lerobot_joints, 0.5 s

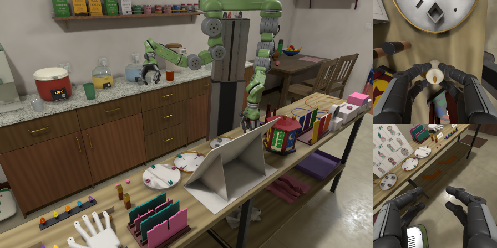R joints 85 -16 74 62 94 -132 88, 291 -611 284, 70 -6 -71, -23 -96 -15, 45, tips 18 -30 147, 18 30 147, -18 30 147, -18 -30 147. L joints -28 36 19 31 32 -104 80, 574 -69 52, 0 0 -100, -94 -33 0, 12, tips 19 14 146, 18 -14 146, -18 -14 146, -18 15 146. Torso joints 829. Base. Camera 1694 -589 709, -88 12 -46, 14 99 0
{"right_j1.pos": 85.4, "right_j2.pos": -16.2, "right_j3.pos": 74.1, "right_j4.pos": 61.6, "right_j5.pos": 94.3, "right_j6.pos": -131.7, "right_j7.pos": 87.8, "right_grip.pos": 35, "right_thumb_x.pos": 18.4, "right_thumb_y.pos": -30.4, "right_thumb_z.pos": 146.9, "right_index_x.pos": 18.4, "right_index_y.pos": 30.2, "right_index_z.pos": 146.8, "right_middle_x.pos": -18.4, "right_middle_y.pos": 30.4, "right_middle_z.pos": 146.8, "right_ring_x.pos": -18.4, "right_ring_y.pos": -30.2, "right_ring_z.pos": 146.8, "left_j1.pos": -28.3, "left_j2.pos": 35.6, "left_j3.pos": 19.2, "left_j4.pos": 31.4, "left_j5.pos": 32.4, "left_j6.pos": -103.8, "left_j7.pos": 80.0, "left_grip.pos": 9, "left_thumb_x.pos": 18.8, "left_thumb_y.pos": 13.6, "left_thumb_z.pos": 145.8, "left_index_x.pos": 18.4, "left_index_y.pos": -14.2, "left_index_z.pos": 145.9, "left_middle_x.pos": -18.4, "left_middle_y.pos": -14.3, "left_middle_z.pos": 146.0, "left_ring_x.pos": -18.4, "left_ring_y.pos": 14.6, "left_ring_z.pos": 146.1, "t1.pos": 828.8, "forward.pos": 0.0, "left.pos": 0.0, "turn_left.pos": 0.0}

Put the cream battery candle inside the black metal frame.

{"right_j1.pos": 85.5, "right_j2.pos": -16.2, "right_j3.pos": 74.1, "right_j4.pos": 61.6, "right_j5.pos": 94.3, "right_j6.pos": -131.8, "right_j7.pos": 87.8, "right_grip.pos": 36, "right_thumb_x.pos": 18.4, "right_thumb_y.pos": -31.1, "right_thumb_z.pos": 147.1, "right_index_x.pos": 18.4, "right_index_y.pos": 30.5, "right_index_z.pos": 146.9, "right_middle_x.pos": -18.4, "right_middle_y.pos": 30.7, "right_middle_z.pos": 146.9, "right_ring_x.pos": -18.4, "right_ring_y.pos": -30.5, "right_ring_z.pos": 146.9, "left_j1.pos": -28.3, "left_j2.pos": 30.0, "left_j3.pos": 33.8, "left_j4.pos": 33.6, "left_j5.pos": 40.6, "left_j6.pos": -119.7, "left_j7.pos": 88.2, "left_grip.pos": 0, "left_thumb_x.pos": 18.5, "left_thumb_y.pos": 3.8, "left_thumb_z.pos": 142.5, "left_index_x.pos": 18.4, "left_index_y.pos": -0.2, "left_index_z.pos": 140.3, "left_middle_x.pos": -18.4, "left_middle_y.pos": 0.0, "left_middle_z.pos": 140.0, "left_ring_x.pos": -18.4, "left_ring_y.pos": 0.3, "left_ring_z.pos": 140.2, "t1.pos": 828.8, "forward.pos": 0.0, "left.pos": 0.0, "turn_left.pos": 0.0}
